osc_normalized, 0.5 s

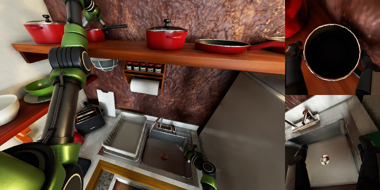R 573 -221 239, 74 7 -67, -13 -96 -24, 126, tips 0 -75 146, 12 74 147, -12 74 147. L 759 530 1026, 40 49 -77, 78 -63 0, 126, tips 0 82 142, 12 -81 143, -12 -81 143. Camera 120 25 1069, 77 21 -60, 26 -96 0

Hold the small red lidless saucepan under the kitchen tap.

[0.000, 0.000, 0.000, 0.000, 0.000, 0.000, -1.00, 0.000, 0.000, 0.000, 0.000, 0.000, 0.000, 0.000, 0.000, 0.000, 0.007, 0.007, -0.020, 0.000, 0.000, 0.000, -1.00, 0.000, 0.000, 0.000, 0.000, 0.000, 0.000, 0.000, 0.000, 0.000]
